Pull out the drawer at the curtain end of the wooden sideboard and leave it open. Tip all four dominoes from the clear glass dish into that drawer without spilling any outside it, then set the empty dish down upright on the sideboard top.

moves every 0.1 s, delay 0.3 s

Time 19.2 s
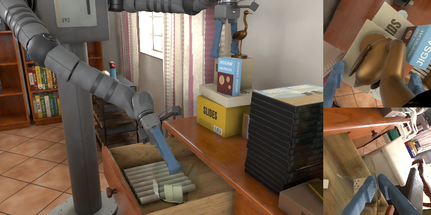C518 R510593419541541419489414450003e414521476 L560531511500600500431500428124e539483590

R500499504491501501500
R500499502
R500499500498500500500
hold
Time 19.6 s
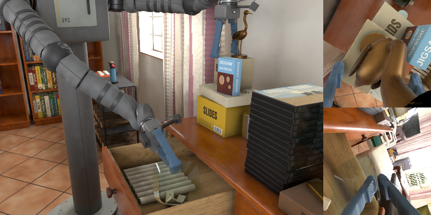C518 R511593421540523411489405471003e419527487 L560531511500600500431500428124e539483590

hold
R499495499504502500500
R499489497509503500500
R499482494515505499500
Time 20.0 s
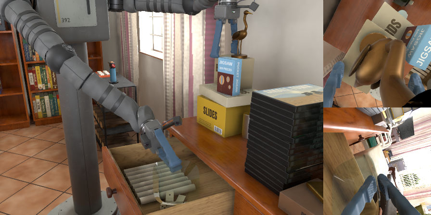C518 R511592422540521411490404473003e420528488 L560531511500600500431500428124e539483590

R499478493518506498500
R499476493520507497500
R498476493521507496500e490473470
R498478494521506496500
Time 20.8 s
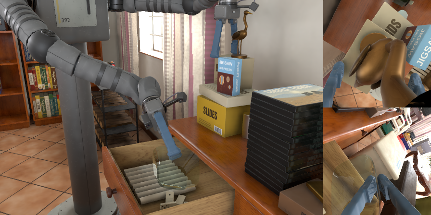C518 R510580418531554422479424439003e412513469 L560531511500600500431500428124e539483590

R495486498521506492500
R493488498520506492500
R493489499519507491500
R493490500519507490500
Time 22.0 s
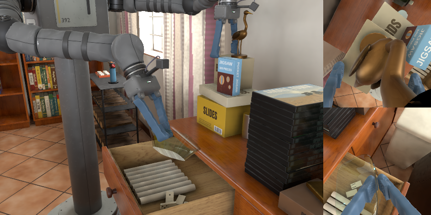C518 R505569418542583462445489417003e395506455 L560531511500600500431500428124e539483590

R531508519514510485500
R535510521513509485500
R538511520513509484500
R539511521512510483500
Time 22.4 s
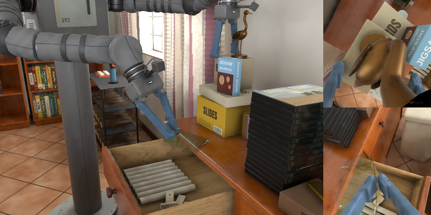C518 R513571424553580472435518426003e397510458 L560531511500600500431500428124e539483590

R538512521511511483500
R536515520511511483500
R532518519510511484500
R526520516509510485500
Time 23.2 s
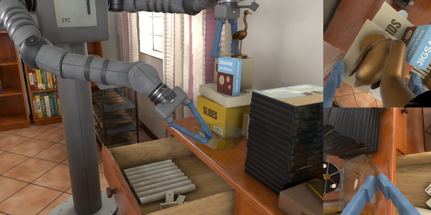C518 R536581436573563476434558453004e410523474 L560531511500600500431500428124e539483590

R502512501499506507500
R501506500499505508500
hold
hold
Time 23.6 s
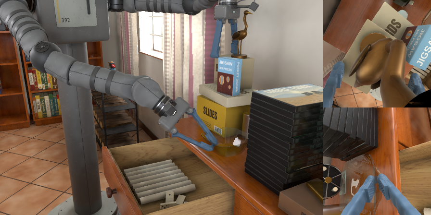C518 R539588438574562472433562459004e414525479 L560531511500600500431500428124e539483590

R499501500
hold
R500501500500500500522
hold
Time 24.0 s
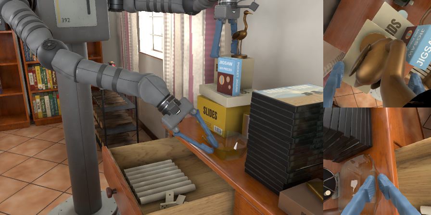C518 R539589438570565470429559461004e416523480 L560531511500600500431500428124e539483590

hold
hold
hold
hold
R498499500
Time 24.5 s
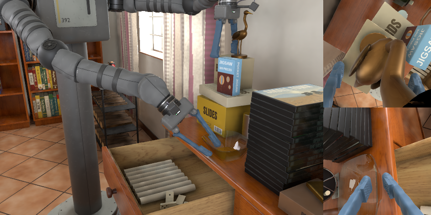C518 R539589438570565470429559461028e417523481 L560531511500600500431500428124e539483590

R493494503
R486486507
R476475512
R467465516
R461460519
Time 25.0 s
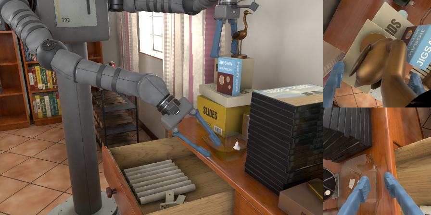C518 R538587439570565470429559461028e412525478 L560531511500600500431500428124e539483590

R461458519
R465463517
R472471514
R483482509
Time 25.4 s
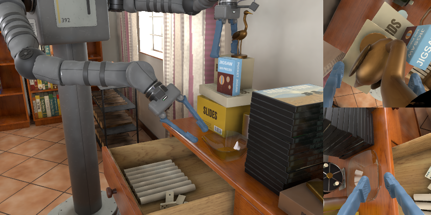C518 R526575445570565470429559461028e395530470 L560531511500600500431500428124e539483590

hold
hold
R500500500
hold
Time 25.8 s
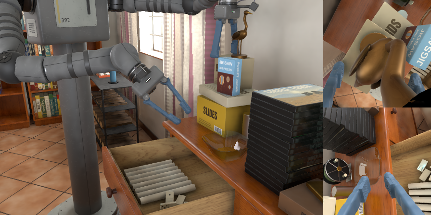C518 R517565449570565470429559461028e388530466 L560531511500600500431500428124e539483590

hold
hold
hold
hold
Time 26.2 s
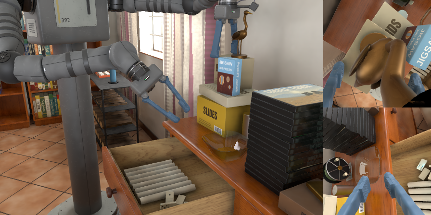C518 R517565449570565470429559461028e388530466 L560531511500600500431500428124e539483590

hold
hold
hold
hold
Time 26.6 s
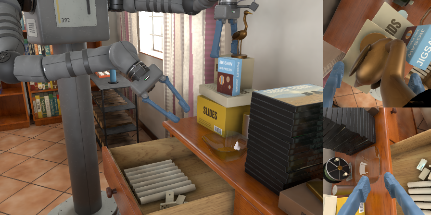C518 R517565449570565470429559461028e388530466 L560531511500600500431500428124e539483590

done
